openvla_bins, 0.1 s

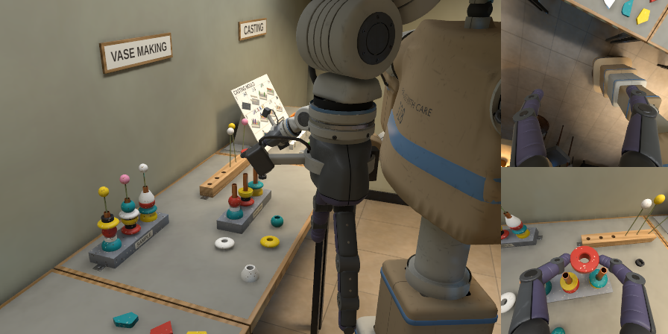R -2 -47 1310, -69 37 61, 53 -32 79, 40, tips 0 -29 146, 0 28 146. L 84 106 452, 1 93 38, -3 -38 93, 126, tips 0 75 146, 0 -74 147. Base. Camera 640, -1 -93 -38

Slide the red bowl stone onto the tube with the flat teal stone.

132 131 136 129 129 129 52 128 128 128 128 128 128 128 128 128 128 128 128 255 128 128 128 128 128 128 128 128 128
